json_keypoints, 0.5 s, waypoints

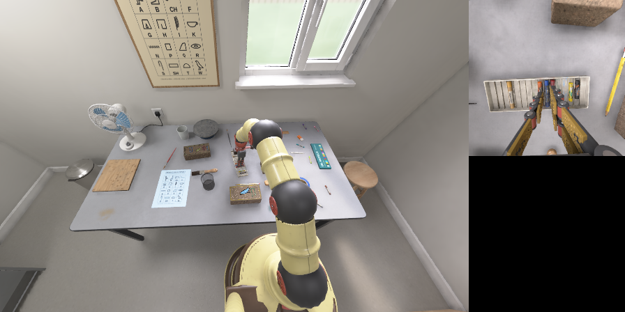R 706 115 35, 0 1 -100, -98 -18 0, 15. Base. Head -3 53. Camera 55 190 992, 60 -3 -80, -5 -100 0
{"arm": {"points": [706.9, 114.6, 155.1, 723.7, 118.5, 35.0, 689.3, 112.2, 35.1]}, "base": [0.0, 0.0, 0.000], "head": [-0.050, 0.921]}

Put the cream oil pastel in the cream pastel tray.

{"arm": {"points": [702.4, 111.0, 165.0, 719.1, 114.7, 45.0, 684.7, 108.5, 45.1]}, "base": [0.1, -0.1, 0.000]}
